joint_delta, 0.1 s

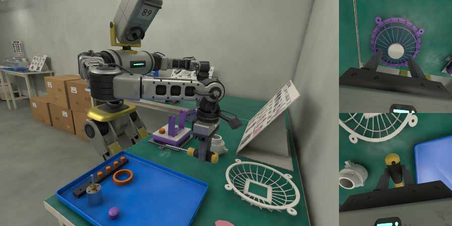R joints 84 33 -87 70 85 -88 37, 552 -214 69, 1 0 -100, -1 -100 0, 33. L joints 81 68 -82 124 -93 91 55, 357 265 98, 0 0 -100, -1 -100 0, 70. Torso joints 323. Base. Camera 690 -695 375, -47 82 -33, 86 50 3

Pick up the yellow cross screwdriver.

R511519505538510483443467 L500500500500500500500500 B500500500
